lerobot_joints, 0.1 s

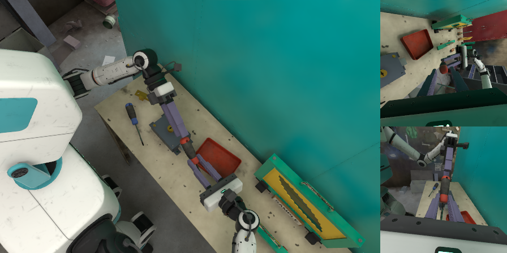R joints 31 82 -53 113 -22 46 -95, 395 -178 169, 19 94 -29, 97 -22 -5, 25. L joints 50 15 -39 95 -87 83 49, 419 -87 220, -21 -83 -52, -7 -51 85, 44. Torso joints 341. Base. Camera 158 -332 1049, 33 26 -91, 69 -72 4
{"right_j1.pos": 30.6, "right_j2.pos": 82.2, "right_j3.pos": -53.1, "right_j4.pos": 112.5, "right_j5.pos": -22.3, "right_j6.pos": 45.9, "right_j7.pos": -95.0, "right_grip.pos": 20, "left_j1.pos": 50.0, "left_j2.pos": 15.4, "left_j3.pos": -39.0, "left_j4.pos": 95.3, "left_j5.pos": -87.3, "left_j6.pos": 83.0, "left_j7.pos": 48.8, "left_grip.pos": 34, "t1.pos": 340.6, "forward.pos": 0.0, "left.pos": 0.0, "turn_left.pos": 0.0}

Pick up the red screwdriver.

{"right_j1.pos": 30.6, "right_j2.pos": 82.2, "right_j3.pos": -53.1, "right_j4.pos": 112.5, "right_j5.pos": -22.2, "right_j6.pos": 45.9, "right_j7.pos": -95.0, "right_grip.pos": 0, "left_j1.pos": 49.3, "left_j2.pos": 13.9, "left_j3.pos": -40.7, "left_j4.pos": 95.1, "left_j5.pos": -89.1, "left_j6.pos": 81.4, "left_j7.pos": 49.0, "left_grip.pos": 34, "t1.pos": 340.6, "forward.pos": 0.0, "left.pos": 0.0, "turn_left.pos": 0.0}
